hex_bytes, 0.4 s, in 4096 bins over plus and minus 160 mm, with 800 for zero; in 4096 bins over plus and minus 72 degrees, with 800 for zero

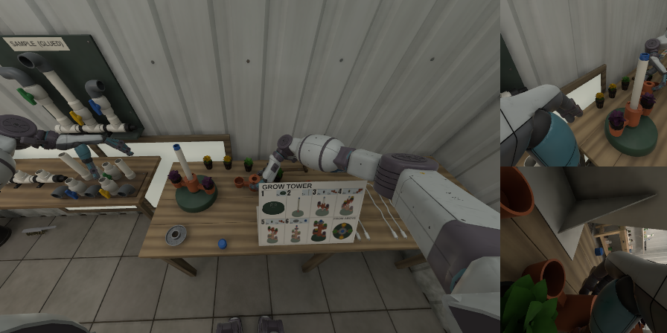R 32 723 530, -64 75 15, -23 0 -97, 51, tips 21 21 153, 30 93 154, 6 93 154. L -560 503 460, 38 90 -20, -47 0 -88, 119, tips 22 14 152, 30 -130 154, 6 -130 154. Base. Camera 785, 0 75 66, 100 0 0

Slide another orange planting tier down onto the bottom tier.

6C87FD698800800800B21800800800800800800800800800800800800800800800000800800800800800800800800800800800800
